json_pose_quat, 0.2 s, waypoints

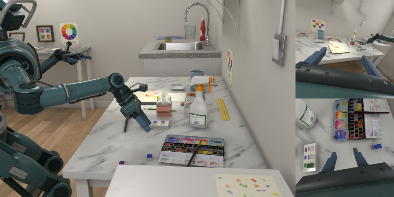R 484 -521 72, 50 -26 -82, -46 -89 0, 52. L 438 326 206, 55 -83 -7, -84 -55 1, 110. Base. Camera 76 -1451 507, 39 87 -31, 91 -42 -3
{"right": {"position": [0.484, -0.521, 0.072], "rotation": [0.072, 0.928, -0.224, 0.289], "gripper": 0.052}, "left": {"position": [0.438, 0.326, 0.206], "rotation": [0.328, 0.646, -0.343, 0.598], "gripper": 0.110}, "base": [0.000, 0.000, 0.000]}

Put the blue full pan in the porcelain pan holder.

{"right": {"position": [0.463, -0.573, 0.075], "rotation": [0.068, 0.931, -0.212, 0.290]}}
